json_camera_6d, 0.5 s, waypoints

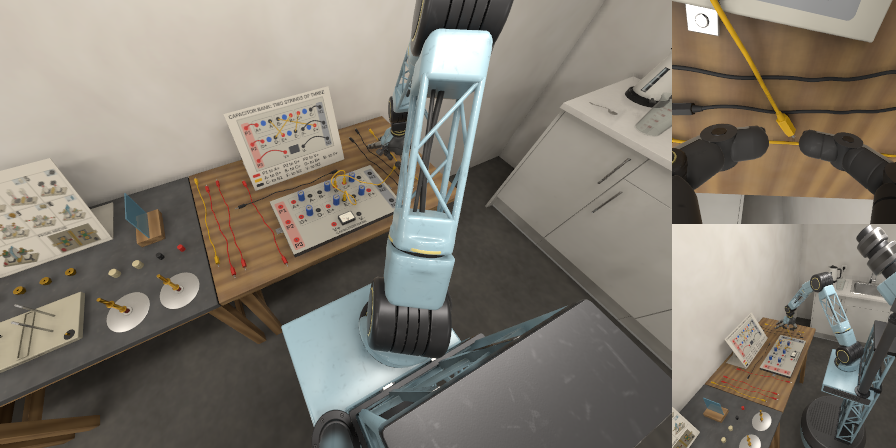R 247 -264 1067, 11 40 91, -57 -72 39, 23, tips 0 -24 158, 30 125 157, 0 22 160, -30 125 157. Base. Camera 790, 0 -56 -83
{"arm": {"position": [0.247, -0.264, 1.067], "rotation": [-0.811, 0.565, -0.152, -0.575, -0.719, 0.390], "gripper": 0.023, "thumb": [0.000, -0.024, 0.158], "index": [0.030, 0.125, 0.157], "middle": [0.000, 0.022, 0.160], "ring": [-0.030, 0.125, 0.157]}, "base": [0.000, 0.000, 0.000]}

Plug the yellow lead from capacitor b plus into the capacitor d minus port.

{"arm": {"position": [0.246, -0.232, 1.110], "rotation": [-0.853, 0.511, -0.109, -0.506, -0.754, 0.419], "gripper": 0.024, "thumb": [0.000, -0.026, 0.159], "index": [0.030, 0.125, 0.157], "middle": [0.000, 0.022, 0.159], "ring": [-0.030, 0.125, 0.156]}, "base": [0.000, 0.000, 0.000]}
